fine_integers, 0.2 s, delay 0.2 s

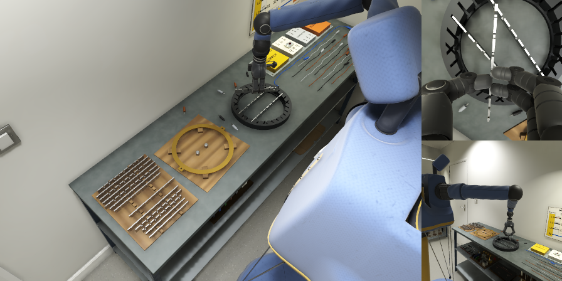R 658 -512 99, 0 -1 -100, -70 72 0, 0, tips 0 -11 159, 15 9 160, -15 9 160. Camera 45 555 1233, 40 -47 -79, -76 -65 0
65827,-51224,9938,11811,-29033,84,0,0,-1076,15860,1517,886,15987,-1517,873,15987

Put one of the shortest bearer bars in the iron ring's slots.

67723,-51276,9635,16192,-26759,195,0,0,-400,15436,1517,392,15729,-1517,367,15686
